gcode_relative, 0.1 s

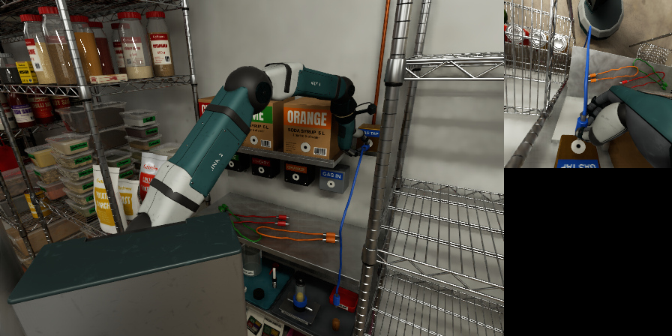R 357 -661 1219, 18 -87 -46, 8 48 -87, 15, tips 15 31 125, 24 64 126, 7 59 125. Base. Camera -401 -64 1513, 90 -24 -37, -28 -96 -4

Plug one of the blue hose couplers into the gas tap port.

G91 G1 X0.6 Y0.1 Z0.4 A0.0 B0.0 C0.0 S0.4
